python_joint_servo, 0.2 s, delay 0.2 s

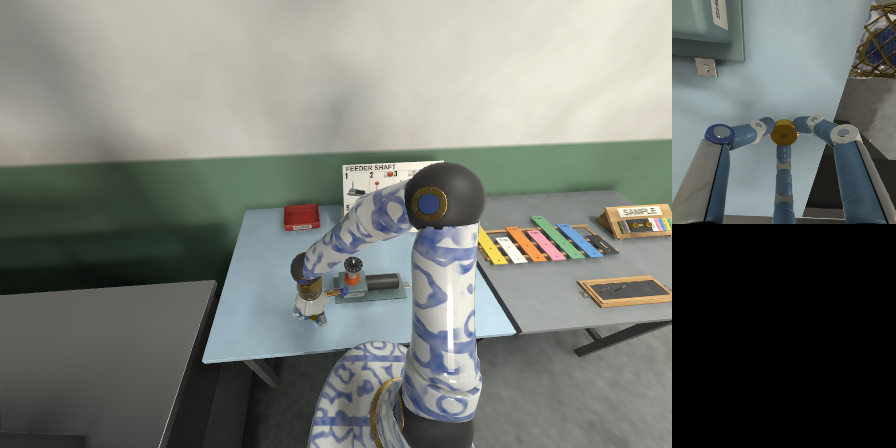R joints 3 30 51 132 -42 36 -81, 307 222 58, -1 0 -100, -95 33 1, 25, tips 0 -21 146, 18 10 146, -18 10 145. Torso joints 537. Base. Camera 21 152 744, 70 1 -71, 1 -100 0
arm.servo_j([0.056, 0.529, 0.898, 2.308, -0.734, 0.621, -1.407])
arm.gripper.move(0.025)
arm.move_thumb(0.000, -0.021, 0.146)
arm.move_index(0.018, 0.010, 0.146)
arm.move_middle(-0.018, 0.010, 0.145)
torso.move(0.537)
base.move(0.000, 0.000, 0.000)

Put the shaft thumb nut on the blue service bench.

arm.servo_j([-0.095, 0.619, 0.718, 2.315, -0.890, 0.508, -1.223])
arm.gripper.move(0.010)
arm.move_thumb(0.000, -0.006, 0.139)
arm.move_index(0.000, -0.001, 0.135)
arm.move_middle(-0.001, 0.002, 0.136)
